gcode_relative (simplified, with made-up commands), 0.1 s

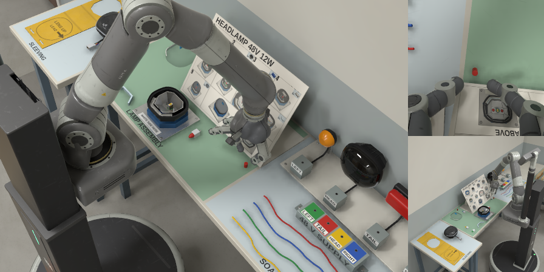R 449 -231 72, 1 3 -100, -3 100 3, 35, tips 0 -31 176, 30 123 158, 0 27 178, -30 124 158. Camera -305 -864 1322, 43 47 -77, 75 -66 1

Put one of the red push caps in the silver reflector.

G91 G1 X0.0 Y-0.1 Z-8.1 A0.0 B0.0 C0.0 S26.3
M100 (thumb) 0.0 2.5 -0.2
M100 (middle) 0.0 -3.0 -0.2
